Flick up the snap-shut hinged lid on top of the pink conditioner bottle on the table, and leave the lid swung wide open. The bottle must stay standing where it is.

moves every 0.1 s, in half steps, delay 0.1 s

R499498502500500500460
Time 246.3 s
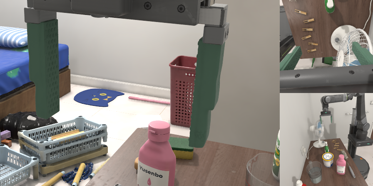C519 R497531324500600500594500467110e409455349

R497498513501504496460
R497500532503510490460
R499500551507518482500
R500500565509524479460
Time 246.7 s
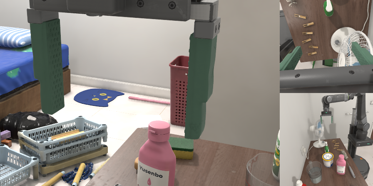C519 R497531328505600502592496462097e407454350

R500500572512526476480
R500502575510528475500
R500504572510528475500
R500504572510526475500
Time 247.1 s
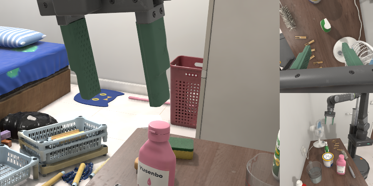C519 R498531343523597506581484444067e396451353

R500504572510526475500
R500504572510526475500
R501504571512528476500
R502506569512528476500
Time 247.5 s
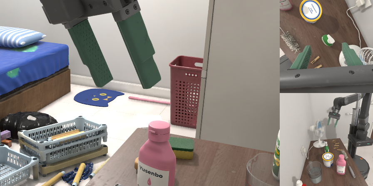C519 R498533359542591507564476427067e387449355

R502506569510528475500
R499508570510526475500
R499508570512526473500
R501510568512528473500
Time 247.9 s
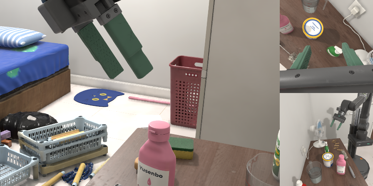C519 R499534373558581503543472414067e382449357

R502510567510528475500
R500510565512526476500
R500512565512526476500
R500514565510526475500
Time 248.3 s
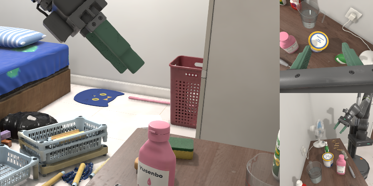C519 R499537388572569495520473406067e384449360

R503516565512526473500
R503516565512526473500
R502514564512526473500
R502516564513528475500
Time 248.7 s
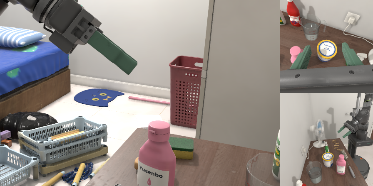C519 R500540402582556485496479402067e392451368

R503520562513528475500
R504524561510526475500
R504526558510526475500
R504528555510528475500
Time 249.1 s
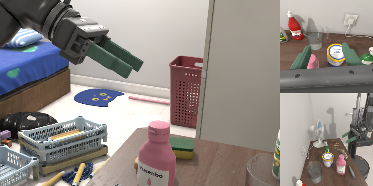C519 R501545415586542472473490404067e402457383

R506534552510528475500
R509538549510526475500
R511544540510526475500
R514550530510528475500
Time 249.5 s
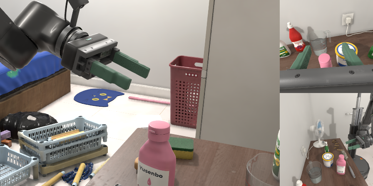C519 R503553426585529457454504411067e412469402

R514550517509524476500
R515544504507520482500
R511530496506514487500
R508520494505510491500
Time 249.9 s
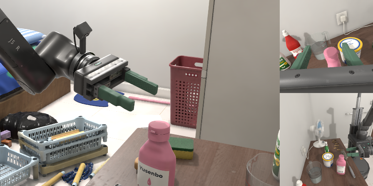C519 R506563430580519444441517421067e420483415

R502512494502506494500
hold
hold
hold
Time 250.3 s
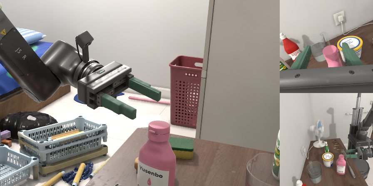C519 R507565429579517441439521424067e423487418

hold
hold
R497496497
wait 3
R509514486
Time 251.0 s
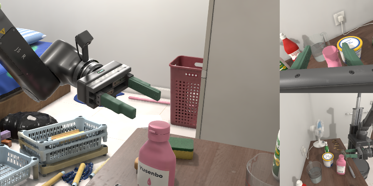C519 R507565429579517441439520424067e423487418

R520528475
R526532472
R525526476
R521518481500502500500
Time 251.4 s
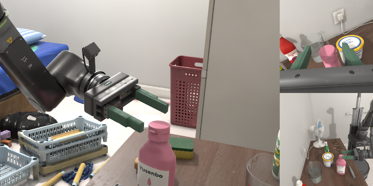C519 R511571424579517441439520424067e427489417

R514512486
hold
R498500496
hold
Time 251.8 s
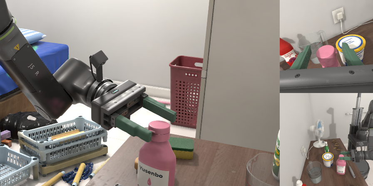C519 R514573422578517440438520424067e430492417

R498498499
R498498499501500498460
R498498499501500498460
R498498499500500500460
R497498500500500500460
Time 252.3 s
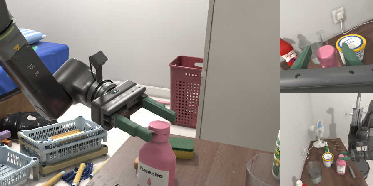C519 R514573422578517440438521424054e430492417

R496498499500500500460
R496498499500500500490
R498498499500500500490
R498500499499500502490
R498502499493500505500
R497500500487500510500
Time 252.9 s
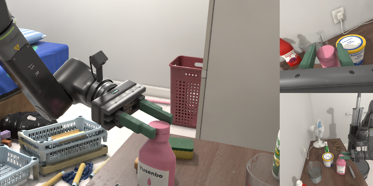C519 R514573422578517440438520424044e430492417

R497498500477500518500
R500494503464500530500
R502492504453500541500
R503492505445500545500
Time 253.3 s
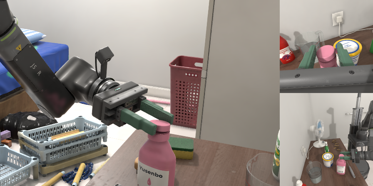C519 R515572423576516438437500423044e430493417

R505492507443500546500
R504494508443500546500
R505494509445500545500
R505496509445500545500
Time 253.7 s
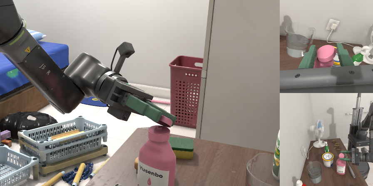C519 R516570424571513431445450433044e431496420

R507498511446500546500
R507500511446500546500
R507502511445500545500
R507504511445500545500
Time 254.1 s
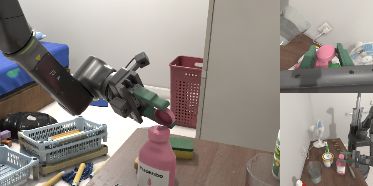C519 R518569427568507427467414462044e433502423

R508506509447500545500
R505506507455500538500
R502506504467500530500
R499504502483500517500
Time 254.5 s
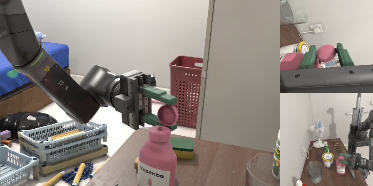C519 R520570429567498425495400499044e436508425

R500504500495500509500
R498502499
hold
R497502500503500503513
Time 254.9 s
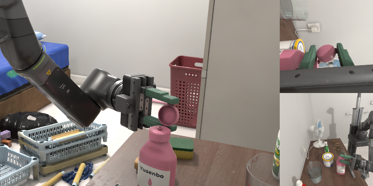C519 R520570429567496426502400508044e437509425

R497502500
hold
hold
R497498497503500500500
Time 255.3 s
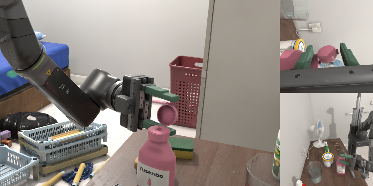C519 R520571429567497426503400507057e437509425

R496500499515502492500
R496502505527502483500
R500504510531500479500
R505506512528500479500
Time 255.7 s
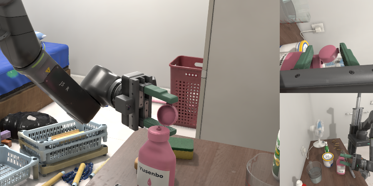C519 R520571430566501425495400494057e436509425

R510508513523500482500
R511510515517500486500
R510512513
R507510511
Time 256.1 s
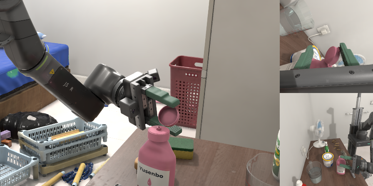C519 R522574433566504425483404479057e436511427

R504508508
R502506504
R500504503
hold
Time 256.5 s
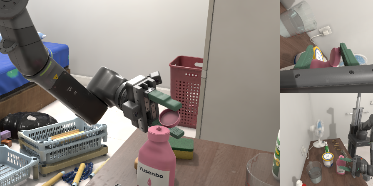C519 R524576435566504425483404479057e437515428

hold
hold
R477492512
R456486528501500498540
R436478546501500498540
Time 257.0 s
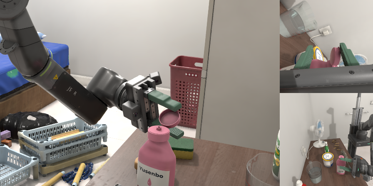C519 R522576436566504425483404479057e436515429

R428472552500500500540
R426460555500500500540
R431450552500500500521
R448448540
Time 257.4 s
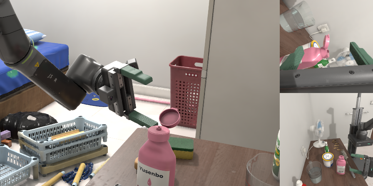C519 R508570447567504426483404479108e426510434

R465454526
R483470512
hold
hold
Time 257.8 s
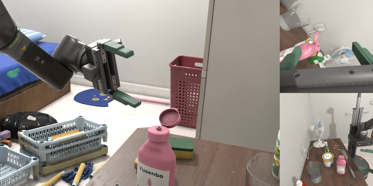C519 R500561454567505426483404479110e420506435

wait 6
R497498500
hold
hold
hold
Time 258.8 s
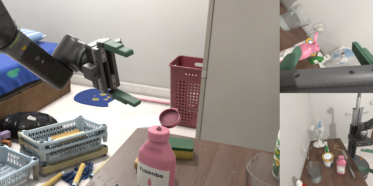C519 R500561454567504426483404479110e420506435

hold
hold
hold
hold
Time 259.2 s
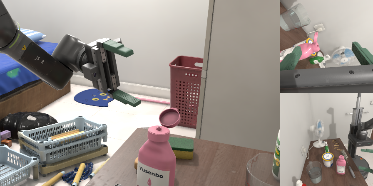C519 R500561454567504426483404479110e420506435

done
